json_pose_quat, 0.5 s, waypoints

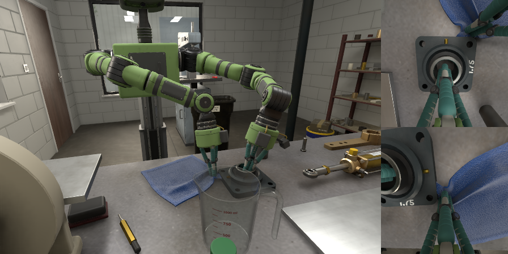R 503 163 15, 29 5 -96, 46 -88 9, 2. L 561 252 41, 1 -33 -94, -87 -47 15, 2. Camera 1049 -37 372, -92 21 -32, 24 97 -3
{"right": {"position": [0.503, 0.163, 0.015], "rotation": [0.009, 0.959, 0.241, 0.146], "gripper": 0.002}, "left": {"position": [0.561, 0.252, 0.041], "rotation": [0.143, 0.851, -0.496, 0.091], "gripper": 0.002}}

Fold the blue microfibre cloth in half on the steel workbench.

{"right": {"position": [0.499, 0.174, 0.013], "rotation": [0.006, 0.961, 0.243, 0.131], "gripper": 0.000}, "left": {"position": [0.563, 0.243, 0.040], "rotation": [0.144, 0.852, -0.496, 0.090], "gripper": 0.000}}
